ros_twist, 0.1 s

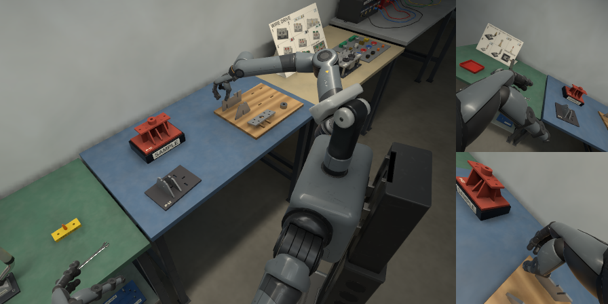R 640 -468 133, 0 10 -100, 100 1 0, 25, tips 17 26 124, 25 67 125, 6 67 125, -13 40 66. L 459 483 307, 12 -85 -50, -98 -19 9, 96, tips 17 13 122, 29 -106 123, 6 -107 125, -18 -107 121. Base. Camera 49 585 954, 34 -62 -70, -90 -44 -4

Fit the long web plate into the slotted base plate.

right_twist: {linear: {x: 0.000, y: -0.233, z: 0.002}, angular: {x: 0.27, y: -0.01, z: -0.61}}
right_gripper: {position: 0.024}
right_thumb: {thumb_x: 0.000, thumb_y: 0.000, thumb_z: 0.000}
right_index: {index_x: 0.000, index_y: 0.000, index_z: 0.000}
right_middle: {middle_x: 0.000, middle_y: 0.000, middle_z: 0.000}
right_ring: {ring_x: 0.000, ring_y: 0.000, ring_z: 0.000}
left_twist: {linear: {x: 0.000, y: 0.000, z: 0.000}, angular: {x: 0.00, y: 0.00, z: 0.00}}
left_gripper: {position: 0.096}
left_thumb: {thumb_x: 0.000, thumb_y: 0.000, thumb_z: 0.000}
left_index: {index_x: 0.000, index_y: 0.000, index_z: 0.000}
left_middle: {middle_x: 0.000, middle_y: 0.000, middle_z: 0.000}
left_ring: {ring_x: 0.000, ring_y: 0.000, ring_z: 0.000}
cmd_vel: {linear: {x: 0.000, y: 0.000}, angular: {z: 0.00}}
